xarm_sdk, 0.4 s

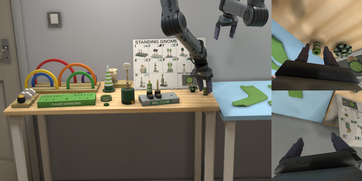R 335 -301 273, 31 0 -95, -1 100 0, 94. L 163 -76 31, 7 -25 -97, 96 28 0, 48. Base. Camera -1499 984 614, 89 -35 -29, -38 -93 -3
right.set_servo_cartesian([335.3, -301.0, 272.9, 179.9, 17.9, -179.7])
right.set_gripper_position(850)
left.set_servo_cartesian([162.7, -75.5, 30.5, 180.0, 15.0, 106.3])
left.set_gripper_position(432)
base.move(0.0, 0.0, 0.0)

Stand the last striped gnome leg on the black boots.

left.set_servo_cartesian([162.7, -75.5, 30.5, 180.0, 14.9, 106.3])
left.set_gripper_position(155)
base.move(0.0, 0.1, 0.0)
